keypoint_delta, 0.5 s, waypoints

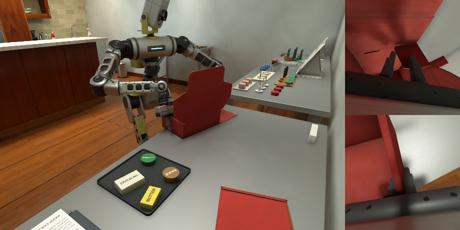R -10 480 893, 22 93 -29, -80 0 -59, 9. L 212 447 1045, -12 72 -68, 57 -51 -64, 30. Base. Camera 1301, -1 42 91, 100 1 0

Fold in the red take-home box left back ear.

R500502501492500492507500503 L415486414586523543604528552
